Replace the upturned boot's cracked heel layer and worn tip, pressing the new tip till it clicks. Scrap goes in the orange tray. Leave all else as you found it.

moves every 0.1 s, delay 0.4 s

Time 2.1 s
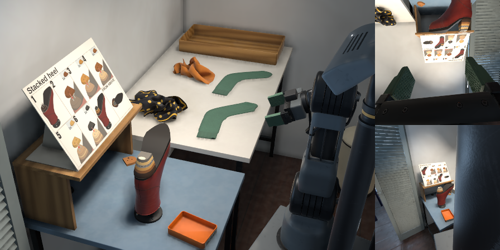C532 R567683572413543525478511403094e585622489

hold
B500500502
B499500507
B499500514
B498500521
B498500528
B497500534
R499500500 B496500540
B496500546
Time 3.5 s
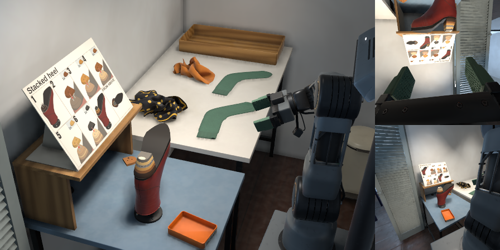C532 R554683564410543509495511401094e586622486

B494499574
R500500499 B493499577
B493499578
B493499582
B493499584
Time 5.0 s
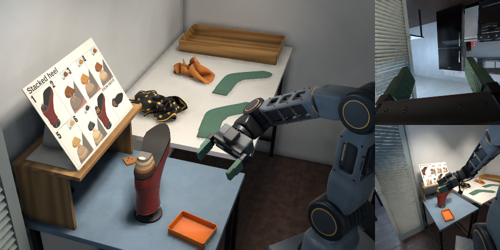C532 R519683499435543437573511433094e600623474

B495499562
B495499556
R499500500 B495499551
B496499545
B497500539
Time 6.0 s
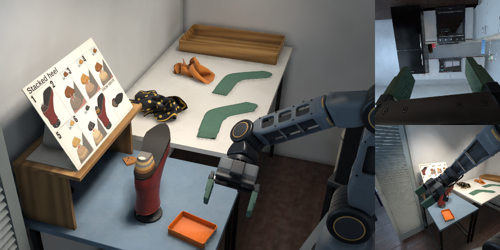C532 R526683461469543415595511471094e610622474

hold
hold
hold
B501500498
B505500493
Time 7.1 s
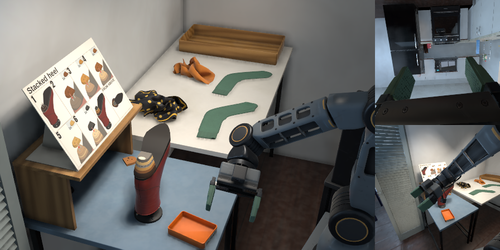C532 R526683457472543414596511475094e609622472

B545498447
B550497440
B552497436
R500500501 B557497432
B560496428
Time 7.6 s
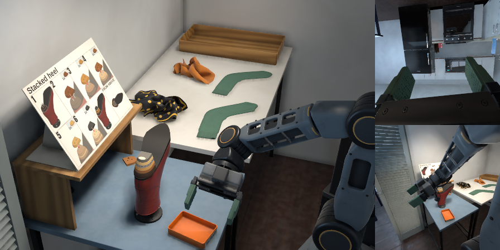C532 R512683456461543419592511462094e597622460

B564495423
B564495422
B566495421
B567495420
R500500501 B569495418
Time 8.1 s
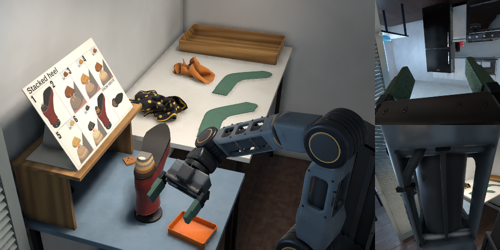C532 R488683461441543432579512440094e570622443

B569494418
B567495420
B566495421
B563495424
B562495425
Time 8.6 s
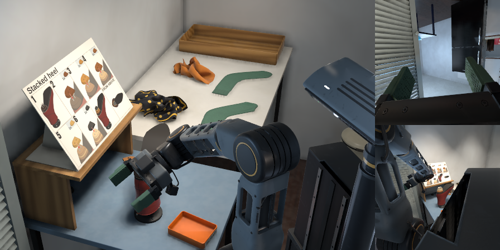C532 R461683474423543453556511418094e534622432

B560495430
B556496434
R501500500 B552496439
B549496442
B544497448
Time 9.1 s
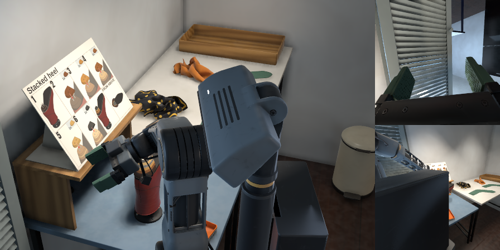C532 R440683496412543479529511405094e496622433

B540497455
R500500500 B534498463
B529498470
B523499477
B517499484
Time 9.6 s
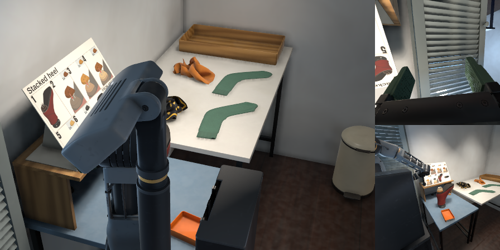C532 R428683516410543500505511401094e468622441

R500499499 B511499490
B505499495
hold
hold
hold
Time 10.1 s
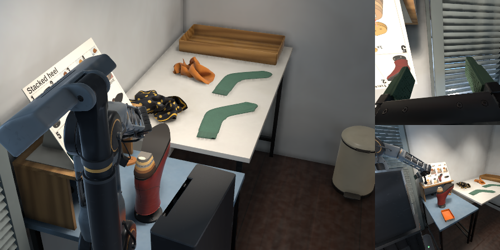C532 R424683527411543511493511401094e455622448

hold
hold
hold
hold
hold
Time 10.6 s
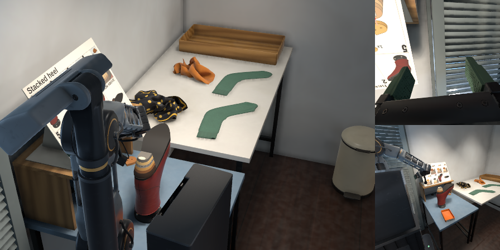C532 R423683528411543512492511401094e453622449

R501499501502499495464 B500500500
R503498502505497490500
R506497503509495485500
R509495505511494481500
R511492507512494478500
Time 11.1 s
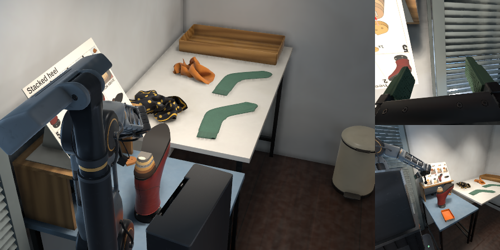C532 R424683528411543512492511401094e453622449

R513490509513494477500
R514487510514494478500
R515485511513493478500
R517483512513492477500
R518481514512491477500
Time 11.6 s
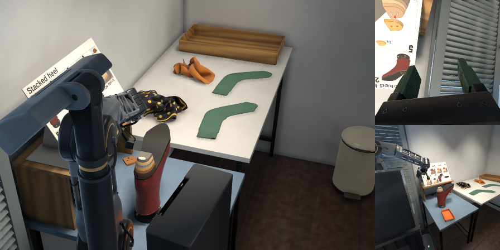C532 R427680530426566514507528404065e453623444

R520478516511490477500
R522475518509490478500
R526468522508488478500
R529463525507486478500
R531459526505485480500
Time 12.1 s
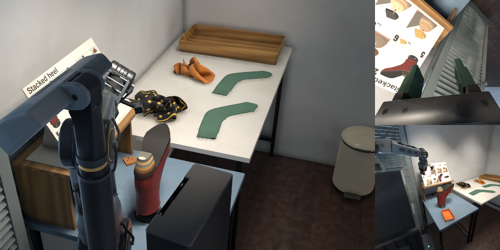C532 R437671537458587525536542416058e454623440

R531459526503485482500
R528462524501485484500
R526465522499486487500
R525469519498487489500
R522474516497487490500
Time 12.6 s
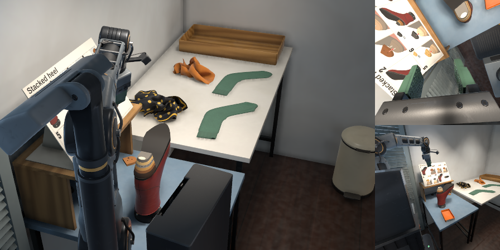C532 R451652549488594532569531435058e454622450

R518479513497488491500
R514484511497490493500
R511489507498493495500
R507493504498496497500
R503497501499498498500
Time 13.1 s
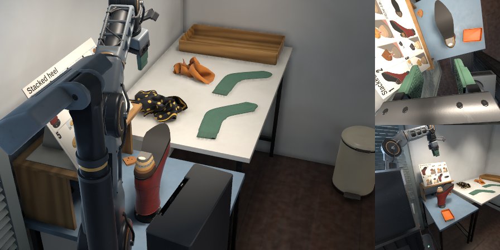C532 R466634559504596529589510456058e456625471

hold
R500500500
hold
hold
R500503500
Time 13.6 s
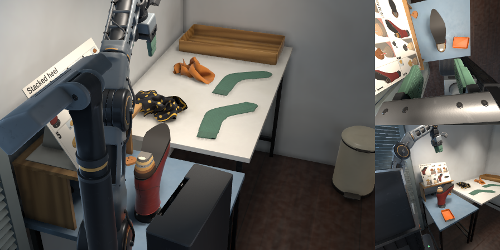C532 R471628563509596526594500466058e457628481

R500506500e500506500
R500509500e500512502
R500513500e500515502
R499517500e500517500
R499520500e500519499
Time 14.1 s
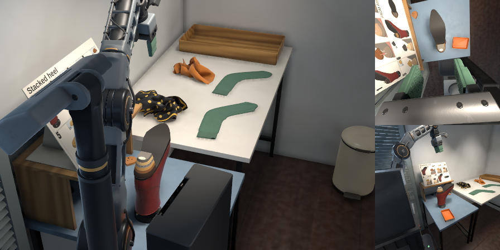C532 R471628563509596526594500466058e457628481

R500524500e500519497
R500526500e500519496
R500523500e500519497
R500520500e500520500
R500519499e500520501
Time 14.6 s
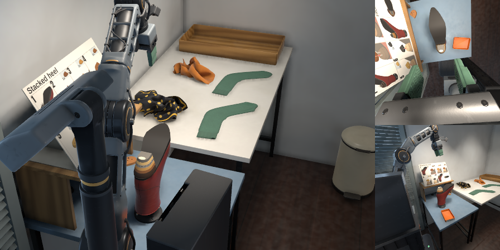C532 R471636563509596526594500466058e457636481

R500520499e500521501
R500520500e500522501
R500521500e500521501
R500522500e500521500
R500521500e500520499
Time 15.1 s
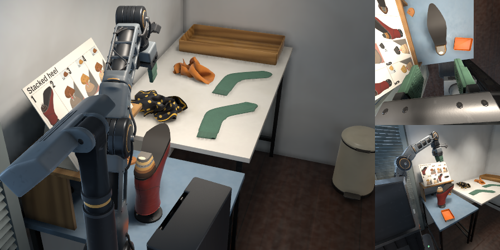C532 R471649563509596526594500466058e457647480

R500520500e500520500
R500520500e500521501
R500520500e500521501
R500520500e500520501
R500520500e500521501
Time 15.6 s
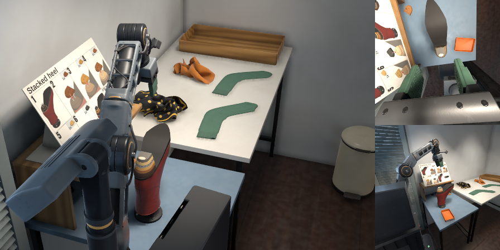C532 R471661563509596526594500466058e457659480

R500520500e500521500
R500521500e500520499
R500520500e500520500
R500520500e500520500
R500521500e500520500
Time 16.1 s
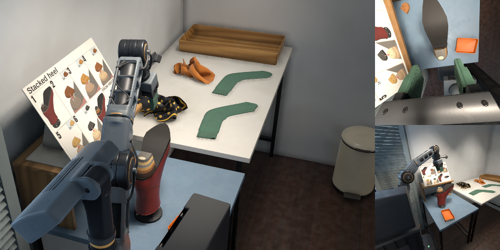C532 R471672563509596526594500466058e457670480

R500520500e500520500
R500519500e500520501
R500519500e500521501
R500519500e500521501
R500521500e500520500
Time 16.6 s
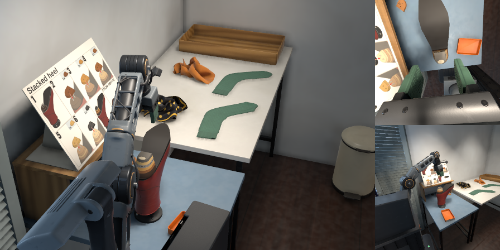C532 R471684563509596526594500466058e457682480

R500521500e500520499
R500519500e500520500
R500519500e500520501
R500517500e500521503
R500513500e501522505
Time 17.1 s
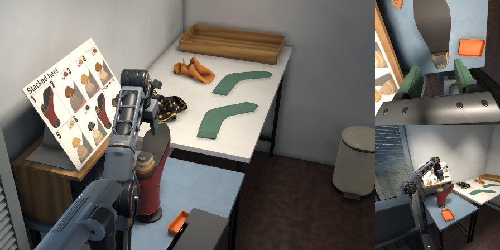C532 R471695563509596526594500466058e457693480

R500510500e500515504
R500506500e500507501
hold
hold
R499516500500501500497
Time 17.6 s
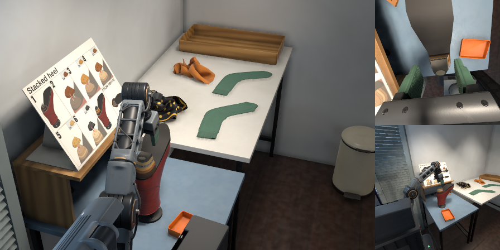C532 R471704563509596526594500466058e457704481

R499529500500501500497
R500525500
R501516501
R501510501
R500505500
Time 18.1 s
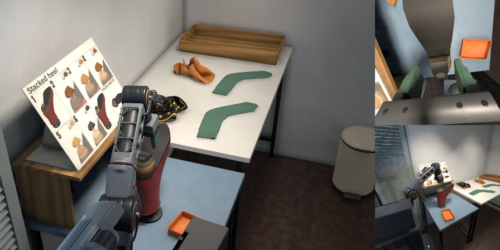C532 R471709563510596526594500466058e457705479

hold
hold
hold
R500501501500500501460
R500501501500500501460
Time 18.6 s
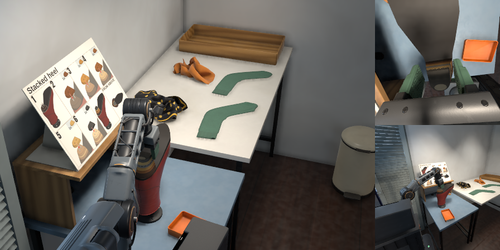C532 R471717563510596526594500466055e457704474

R500500500500500500460
R500500499500500499460
R500500500500500500460
R500501500499500500490
R500501500500500500490
R500501500500500500490
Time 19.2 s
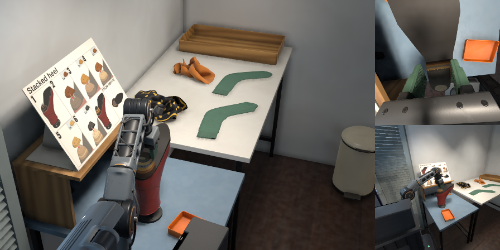C532 R471717563509596526594501466043e457704474

hold
hold
hold
hold
R499500500
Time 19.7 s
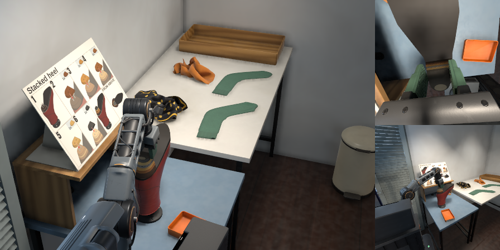C532 R471717563510596526594500465040e457704474

R499499500
R500497500
R500496500
R500495500
hold
R500498501
R500497500
R500496500
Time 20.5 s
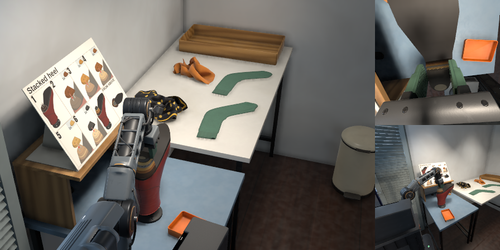C532 R471716563510596526594500465040e457704475

R500495500
R500494500
R501493500
R506489500501496501500
R513486499502492502500
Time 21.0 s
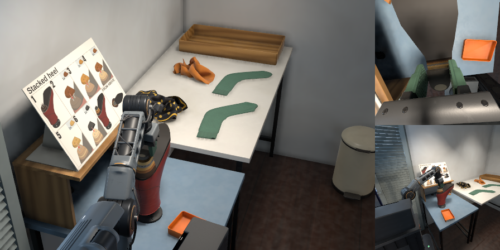C532 R471714563510596526594500465040e457704476

R523488497504486501500
R530495495505481498500
R534506492503478494500
R534517491501477491500
R534529490497477491500
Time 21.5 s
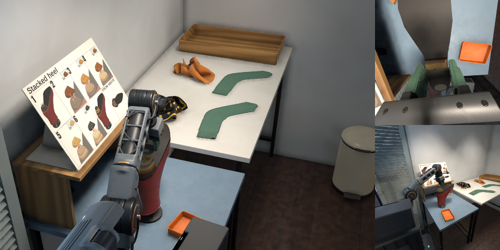C532 R475709563505596528597502474040e458705478

R535537489494478491500
R533544487494479492500
R528548484496480493500
R523549480499482495500
R520550478500483497500
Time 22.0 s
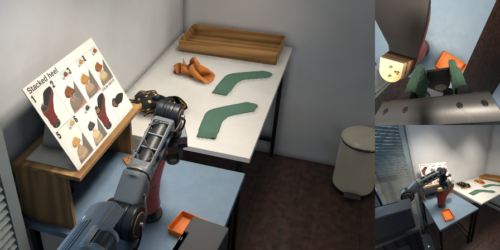C532 R494718558504595531598491517040e462703472

R516549476498484502500
R513549476496484506500
R510544478496486508500
R506538481497489510500
R503530487498493508500
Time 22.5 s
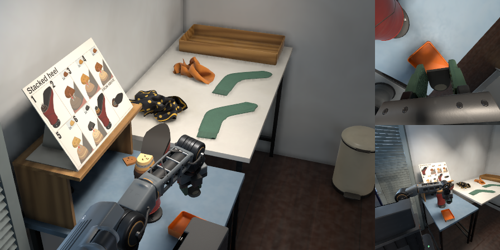C532 R507745548502596527585484551040e461702464

R501521492499496505500
R500511497
hold
hold
hold
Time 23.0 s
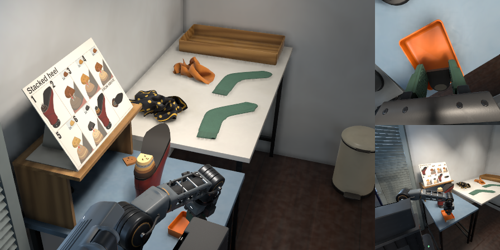C532 R511766539482596521574499568040e466702466

R500508500
R499517501
R499521501
R500520500
R500516500
R500511500
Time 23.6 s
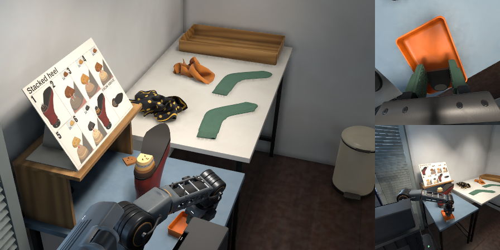C532 R511770538481596520573500568040e467703466

R500507500
R500503499
R500501500
hold
hold
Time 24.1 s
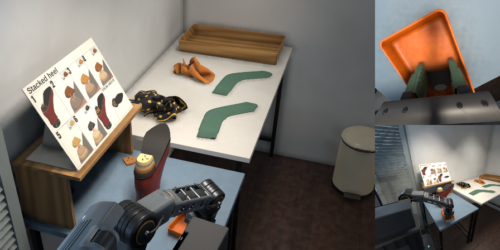C532 R511779539481596520573500568040e468703468

hold
R500500500500500500510
R500500500500500500508
hold
hold
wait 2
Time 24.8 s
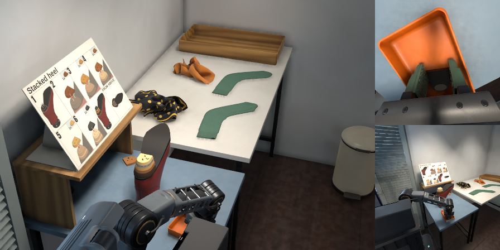C532 R511779539481596520573500568040e468704469

hold
hold
R500485500500500500508
R500469501500501499500
R499462507501504495500
R497461515503509491500
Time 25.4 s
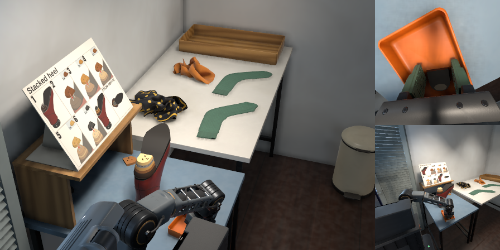C532 R511779539481596520573500568048e468704469

R494455523505514488500
R492449529507517488500
R489445533508519491500
R487445532508521496500
R486447529509522502500
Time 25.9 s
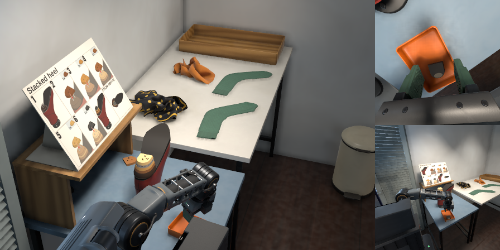C532 R510761543493597525579491560056e464702465

R485447526511523506500
R482448521513523509500
R476451515513521512500
R466457506509520514500
R455465499503519514500
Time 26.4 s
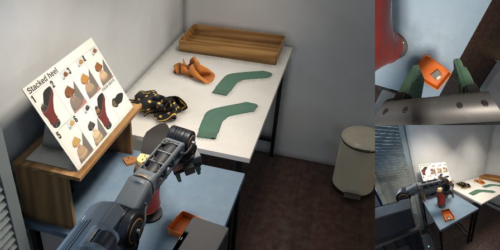C532 R504731559513592537595477523056e461702466

R450480494497517511500
R450495491493516507500
R460508492492512504500
R473516495494508502500
R488520499496504501500
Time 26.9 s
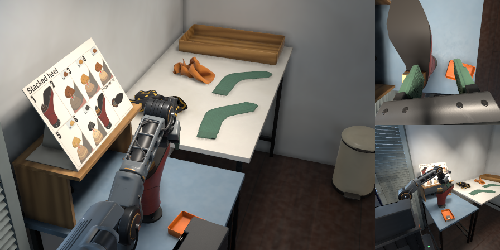C532 R485708563511588546598498481056e459702469

R497518501
R501515503
R501513502
R501509501
R501504501
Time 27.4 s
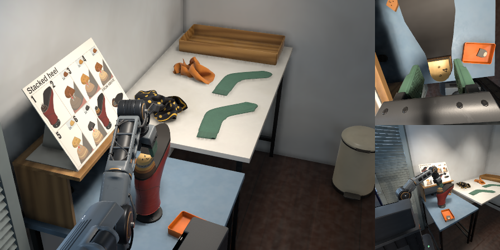C532 R470714561513593535594500465056e456702467

R500502501
R500501500
hold
hold
R500500500500500500460
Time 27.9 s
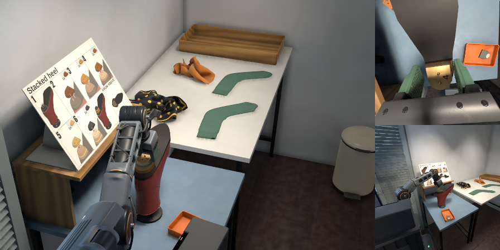C532 R471718562513593535594500465056e455702466

R500500500500500500460
R500500500500500500460
hold
R500500500500500500460
R500500500500500500490
R500500500500500500490
R500499500500500500490
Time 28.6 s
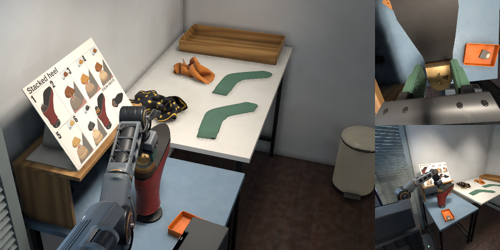C532 R471719562513593535594500465046e455702466

hold
R500500500
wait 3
R500498500
R500496500
R500494500
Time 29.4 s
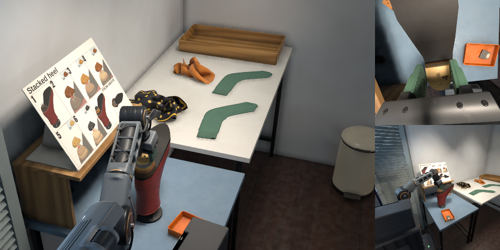C532 R471719562513593535594500465044e455702466

R500490500
R500486500
R499484500500499499500
R496484499500494497500
R491485498499488496500
R485489496498483495500
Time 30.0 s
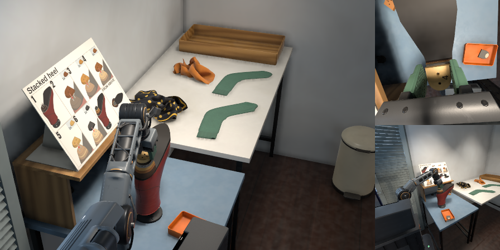C532 R471716562513593535594500465044e456702467

R479494492496480495500
R469500486495481500500
R462508481493484504500
R465520476493485501500
R473531474495486496500
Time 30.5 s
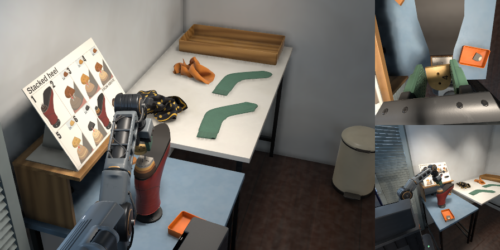C532 R467708561512593535598494481044e455702470

R481540475497489494500
R489546478498493494500
R496551481
R499553482501502499500
R503557483503507503500
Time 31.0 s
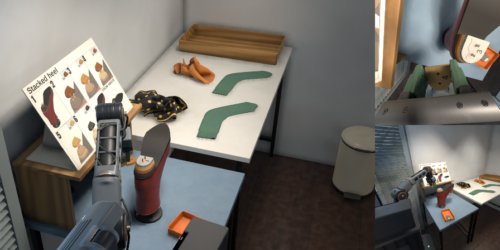C532 R450716550504596528599491514044e453701459

R506559486504510506500
R511559493505513508500
R514556500506515508500
R512546505505513506500
R510537506504509504500
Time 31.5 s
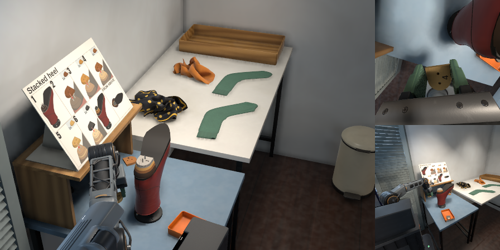C532 R447745540508595529598487515044e456701442

R506526504502505502500
R502516502
R500511501
R500508501
R500505501
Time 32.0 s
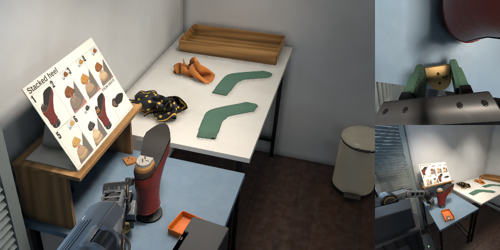C532 R453773540503593536600499492044e454701442

R500503501
hold
hold
hold
R500500500500500500511
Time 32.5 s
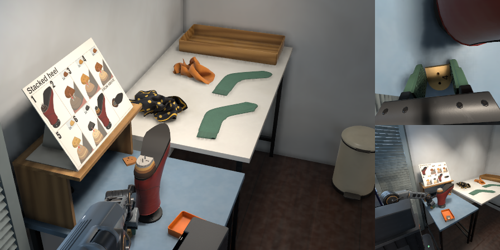C532 R454779541504593537600500491044e454701445

hold
hold
hold
hold
hold
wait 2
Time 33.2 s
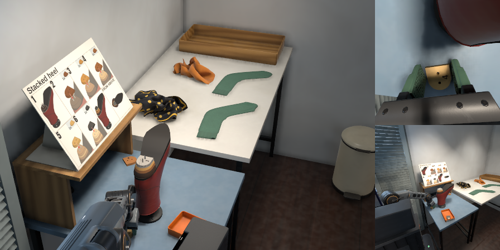C532 R454779541504593537600500491053e454701445

R500491499500500500505
R499481497500499500500
R496471492501497500500
R493464489500494500500
R491453490499488497500
R490446494497484495500
R492443499494486495500
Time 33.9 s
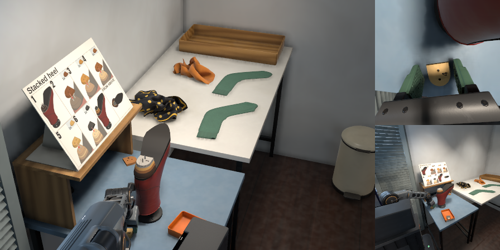C532 R454775540503593537600500491055e454701442

R495444504491490495500
R498448506489496496500
R500452506488500498500
R502456508489503499500
R504460511491503500500
